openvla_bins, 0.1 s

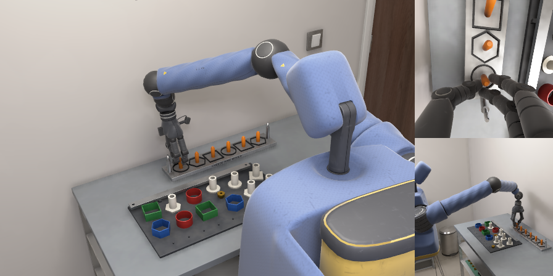R -116 83 1794, 16 89 43, 47 32 -82, 1, tips 0 -14 175, 15 19 180, -15 -1 173. Base. Camera 1822, -6 -86 -50

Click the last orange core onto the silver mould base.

128 128 128 128 128 128 23 128 123 129 128 131 128 128 136 129 128 128 128
